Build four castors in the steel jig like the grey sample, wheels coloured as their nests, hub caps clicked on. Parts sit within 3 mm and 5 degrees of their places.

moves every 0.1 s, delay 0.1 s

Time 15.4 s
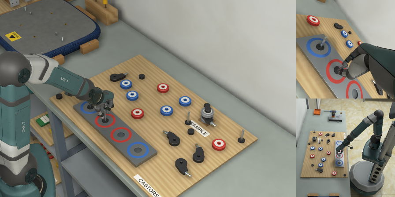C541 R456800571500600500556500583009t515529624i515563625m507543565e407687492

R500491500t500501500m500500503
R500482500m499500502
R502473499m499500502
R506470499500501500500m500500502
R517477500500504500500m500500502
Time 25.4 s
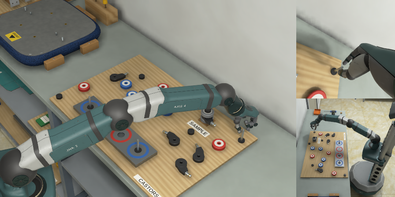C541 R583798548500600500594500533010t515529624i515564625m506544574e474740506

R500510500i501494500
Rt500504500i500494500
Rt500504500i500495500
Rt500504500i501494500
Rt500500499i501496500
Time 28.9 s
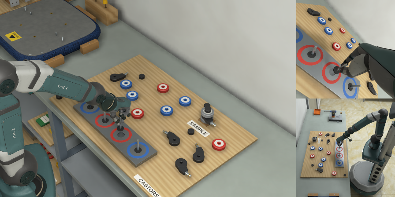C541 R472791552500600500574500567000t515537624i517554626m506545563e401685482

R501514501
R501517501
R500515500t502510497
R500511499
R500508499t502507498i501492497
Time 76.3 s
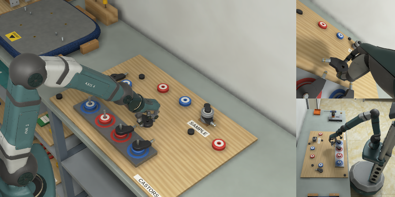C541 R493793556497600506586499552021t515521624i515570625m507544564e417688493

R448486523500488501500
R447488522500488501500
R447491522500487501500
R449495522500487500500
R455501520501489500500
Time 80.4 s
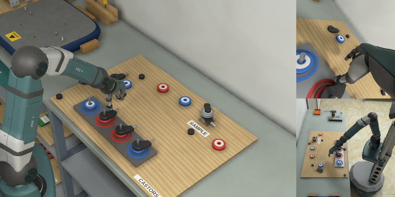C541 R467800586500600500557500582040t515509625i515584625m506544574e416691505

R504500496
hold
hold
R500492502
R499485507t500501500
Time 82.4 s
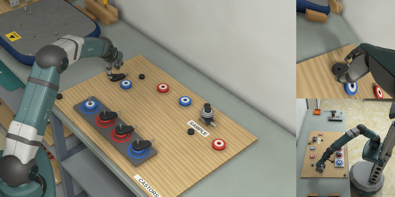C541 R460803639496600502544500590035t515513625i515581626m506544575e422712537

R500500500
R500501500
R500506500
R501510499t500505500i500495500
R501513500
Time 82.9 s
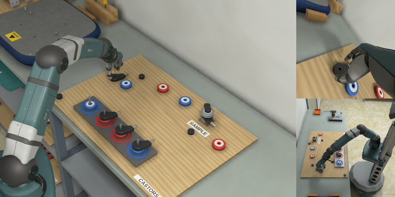C541 R460804639496600502544500590035t515513625i515581626m506544575e422713537

R500512500t500505500i500495500
R500509500t500504500i500495500
R500505500t500504500i500495500
R500502500t500504500i500495500
R500501500t500504500i500494500
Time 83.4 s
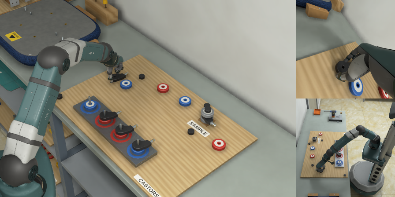C541 R460809640496600502544500590025t515519625i515573626m507544575e423715539

Rt500499500i500494500
Rt500505499i500494499m500500499
Rt500511498i501490498m500500497
Rt501517496i502487496
Rm500500497
Rt501518496i502485496m500500497
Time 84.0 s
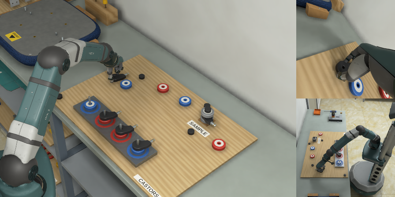C541 R460809640496600502544500590021t515521624i516570625m507544572e423715539

Rm500500497
R499495497t501516497m500500497
R497487494m500500497
R493480484
R488477472i502484496m500500497
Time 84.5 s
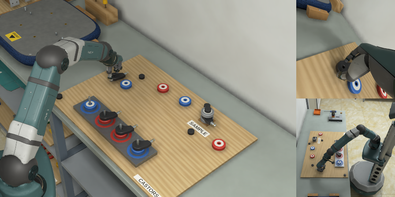C541 R459806638496600502544500590020t515522624i515570625m507544568e422713538

R484477462t501517496i502483496m500500497
R481478457t501519496i502481495m500500497
R480480455t501521495i502479494m500501498
R480481454t502521495m500501498
R480481454
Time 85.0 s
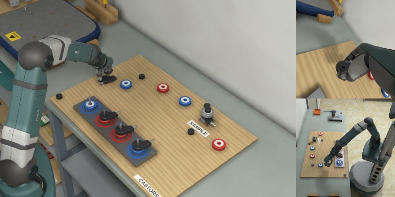C541 R450794615496600503544499590020t515522624i514570625m507545563e414695516

R480481455
R480485456
R481490457
R485499466
R491506478
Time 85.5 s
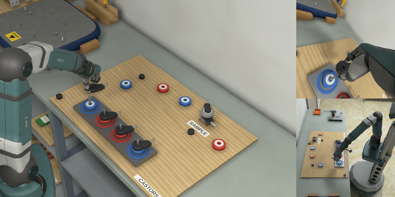C541 R441787594496600503544499590021t516522624i514570625m507545563e406688499

R496507490
R498503496
R499501499
hold
Rt500520495
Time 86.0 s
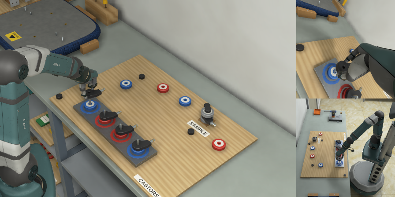C541 R439790590496600502544500590021t516522624i514570625m507545563e404687495

hold
hold
R499502500
R499505500500499500500
R499508500
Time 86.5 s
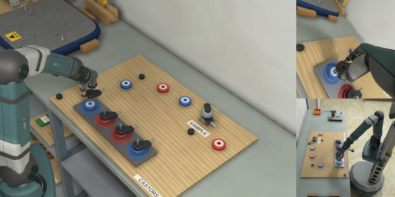C541 R439790590496600502544500590021t515522624i514570625m507545563e405687495

R500510500
R500515499500500500500
R500518499
R500518500
R500514500t500513497i502486497
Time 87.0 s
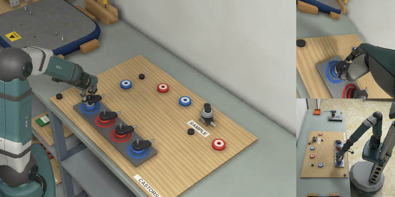C541 R439797590496600502543500590021t515522624i514570625m507545563e406688499

R500509500t500503500i501497500
Rt500498500i500502500
R501501500t500496500i500503500
Rt500494500i500507500m500500501
Rt500492500i500509500m500499505
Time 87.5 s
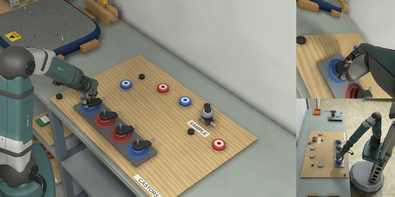C541 R439801590496600502544500590025t515519624i514573625m507545563e407689502

Rt500496500i500506500m500499506
Rm500500506
R498499501500499500500t501495500i501505500m500500506
R493498505500497500500m500500506
R488498511500495499500
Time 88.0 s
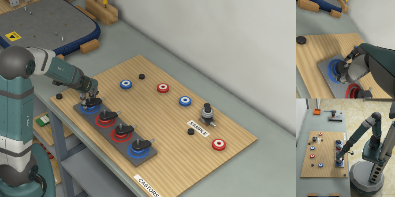C541 R438801591496600502543500590036t515512625i515582626m507544571e407689502

R485499520500493499500t500499500
R487500527499493499500
R496500531499495499500
R507500530500497499500
R518500525500500498500
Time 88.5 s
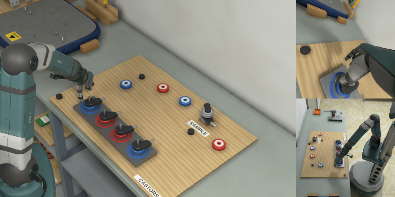C541 R434800603498600500533501594040t515510625i515584626m507544574e408691508

R526500516500502499500
R530500505500504499500
R529500496500505499500
R524499492501505499500
R516499492
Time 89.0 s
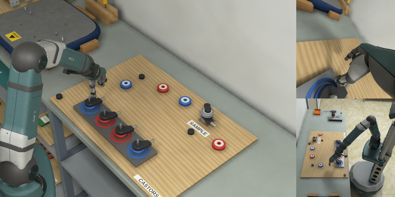C541 R448800607500600500539500592040t515510625i515584626m507544574e413694514

R508499494500502500500
R503500497
hold
hold
R501492502
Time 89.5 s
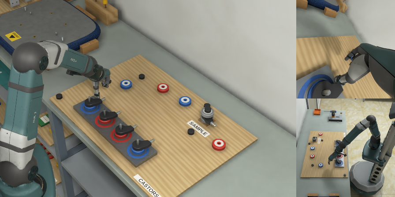C541 R450800606500600500541500591040t515510625i515584626m507544574e413694514

R503485506
R508487511
R516494517500501500500
R526503525500502500500
R534510531500503500500
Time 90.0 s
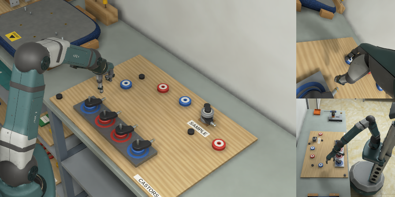C541 R455796611500600500542500591040t515510625i515584626m507544574e414695515

R537513532500504500500
R536513531
R528509524501502499500
R520507516501502500500
R510503508
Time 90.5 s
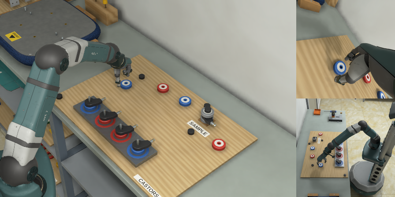C541 R472802627500600499547501588040t515510625i515584626m507544574e425708531

R504501502
hold
hold
R500505500
R499511500
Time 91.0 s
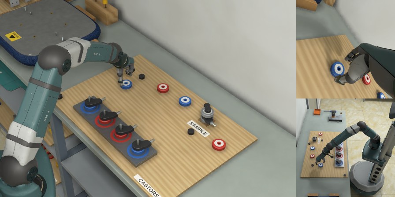C541 R473802628500600500547500588040t515510625i515584626m507544574e426709531

R499514500
R500512500t500505500i500496500
R500509499
R500506499i500496500
R500503500t500503500i500495500
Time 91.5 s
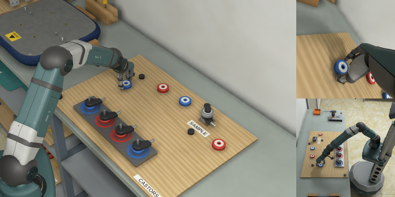C541 R473808628500600500547500588034t515513625i515581626m507544574e427711533

Rt500503500i500495500
Rt500503500i500495500
Rt500504500i500495500
Rt500504500i500495500
R499498499t500504499i500495499
R496493495t501512498i501488498m500500497
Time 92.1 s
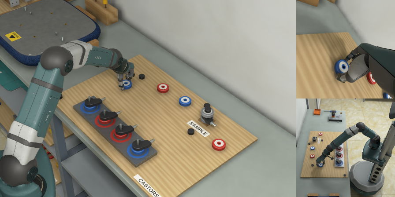C541 R473809628500600500547500588028t515516625i515575626m507544574e427711533

R491487490500499500500t501519496i502481495
R483482481t501520496m500500497
R476480474500498500500t501521496i502480495m500500497
R472479469500498500500m500500497
R470478467500498500500m500500497
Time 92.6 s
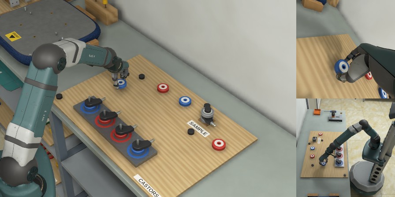C541 R466802620500600500546500589026t515518624i515573625m507544571e422703526

R469478466499497500500m500500497
R468478467499497500500
R468478467499497501500m500500497
R469481467499497501500
R470487468499497501500m500500497
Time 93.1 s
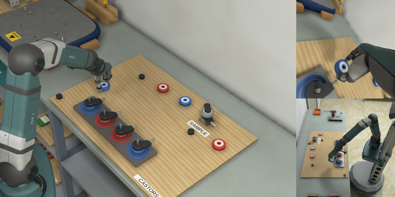C541 R449790601500600500541499591026t515518624i515573625m507544566e409689503

R473494472500497500500
R481502480
R488507489499499501500m500501499
R494506496
hold
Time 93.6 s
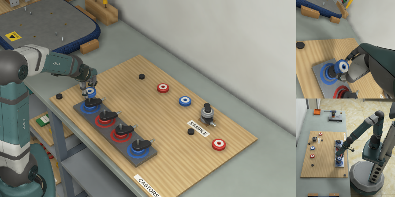C541 R439789590500600500538500593026t515518624i515573625m507544563e404687495

hold
hold
R501503500
R501505501
R501508501
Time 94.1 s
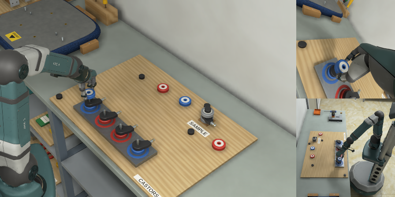C541 R439790590500600500538500593027t515518624i515573625m507545563e405687495

R500509500
R500510499
R500511500
R500510500
R500508500t500516497i502485497
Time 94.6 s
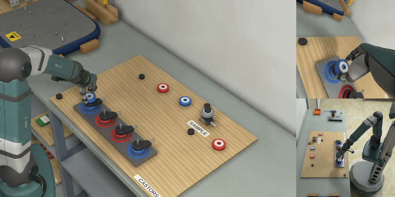C541 R439795590500600500538500593027t515518624i515573625m507545563e406688498

R500505500t500505499i501495499
R500503500t500499500i500501500
Rt500497500i500503500
Rt501495500i500505500
Rt500492500i500509500m500499505
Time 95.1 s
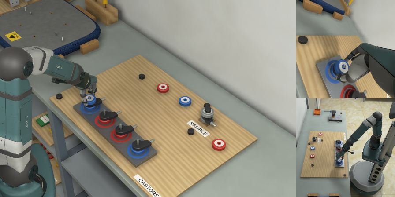C541 R439797590500600500538500593030t515515624i515576625m507545563e406688500

Rt500495500i500507500m500499506
Rm500500506
R500499500t500499500i500502500m500500506
R501491500m500500505
R503482501m500499504
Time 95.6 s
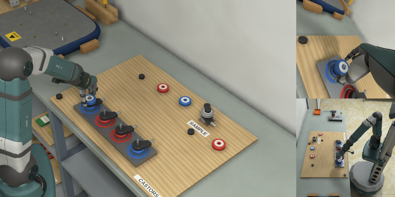C541 R439797590500600500538500593040t515509624i515584625m507544571e406688500

R510478504500501500500
R519482508500503500500
R533492514500506500500
R544502518500507500500
R551508521500508500500
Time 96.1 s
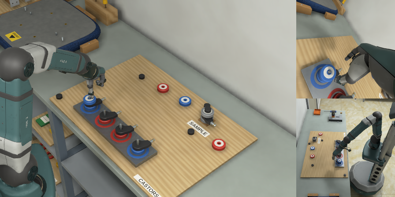C541 R449789595500600500543500590040t515509624i515584625m507543574e407688499

R553510521501508500500
R554510521501507499500
R554511520501506499500
R554511520500506499500
R554511521501506499500
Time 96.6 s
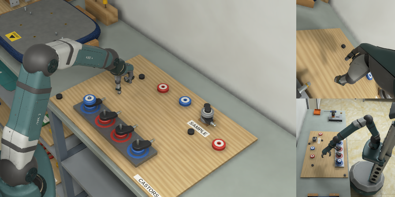C541 R476794606500600499554501584040t515509624i515584625m507543574e420696515

R554510521501506499500
R553511521501505499500
R552511520500505500500
R549510519500504500500
R538508515501503499500
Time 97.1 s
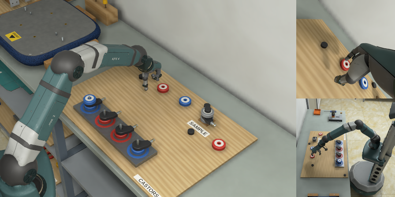C541 R502800618499600499562501578040t515509624i515584625m507543574e436711528

R527507510501502499500
R514503505
hold
hold
hold
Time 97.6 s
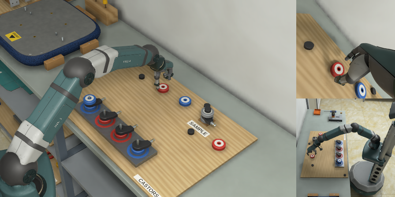C541 R512802622500600500564500577040t515509624i515584625m507543574e443721533

R500506500
R499512500
R499514499
R500512499t500505500i500495500
R500509500
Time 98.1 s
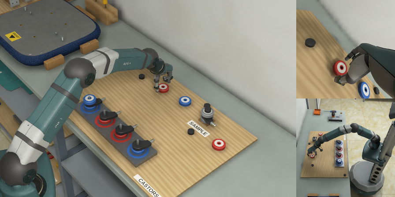C541 R512806622500600500564500577040t515509624i515584625m507543574e443722534

R500506500i500495500
R500503500t500504500i500495500
Ri500495500
Rt500503500i500495500
Rt500504500i500495500
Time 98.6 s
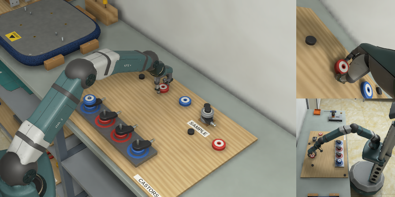C541 R512809622500600500564500577030t515515624i515576625m507543574e444723534

Rt500504500i500498500
R499499499i501496500
R496495496t501511498i502488498m500500498
R490490491t502518497i503481496m500500497
R480486483500499500500t502519496i502481495m500500497
R472485475t502521496i502480495m500500497
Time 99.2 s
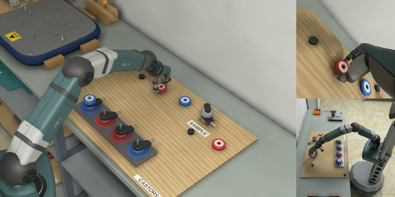C541 R509806619500600500564500577026t515517624i516573625m507543572e442720533

R466485470500499500500m500500497
R463485468500499500500m500500497
R462485467499498500500m500500497
R462485467
R462485467499498501500m500500497
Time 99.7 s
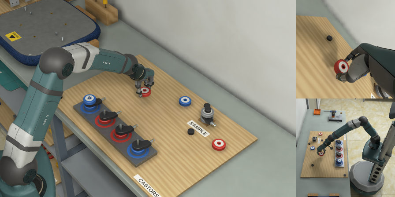C541 R491798603501600500562499579026t515517624i515573625m507543567e430702520

R462485467
R462485467500498501500
R463485468m500501498
R462485468499498501500
R462486468499497501500
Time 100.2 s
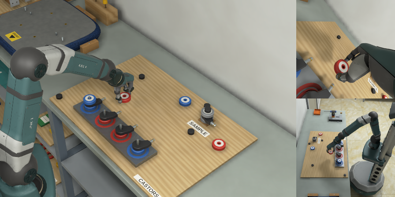C541 R470790584500600501559499581026t515518624i515573625m507544564e412689499

R464489469499497500500
R468494472499497500500
R476502480
R485507488499499501500
R493507495
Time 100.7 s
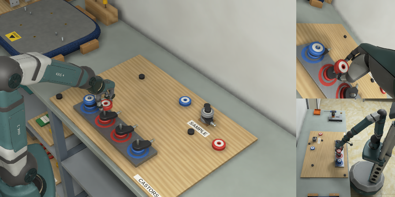C541 R456788572501600500556499583026t515517624i515573625m507544563e403686486

hold
R499500500
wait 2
R501502500
R501504501
R501507501
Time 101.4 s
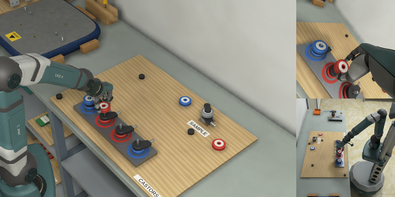C541 R455790571500600500556500583026t515518624i515573625m507544563e402686486

R500509500
R500511499
R500511500
R500510500
R500508500t502516497i502485497
